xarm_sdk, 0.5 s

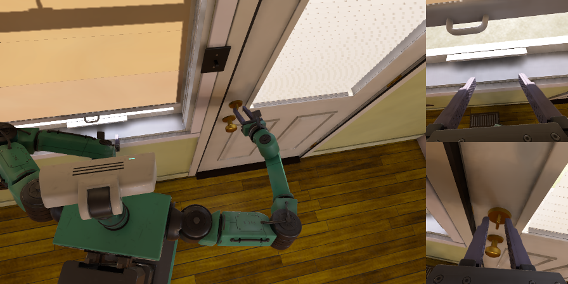R 547 -324 1037, 77 38 -52, 45 -89 0, 28. L 374 171 912, 67 24 -71, 34 -94 0, 80. Camera -45 -138 2117, 38 -9 -92, 14 -98 15
right.set_servo_cartesian([547.1, -323.7, 1037.2, 179.5, -58.7, 26.9])
right.set_gripper_position(302)
left.set_servo_cartesian([373.5, 170.9, 912.0, -179.8, -45.1, 19.8])
left.set_gripper_position(850)

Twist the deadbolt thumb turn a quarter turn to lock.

right.set_servo_cartesian([556.4, -320.9, 1010.7, 179.3, -60.1, 21.7])
left.set_servo_cartesian([374.7, 172.1, 911.8, -179.8, -45.1, 19.9])
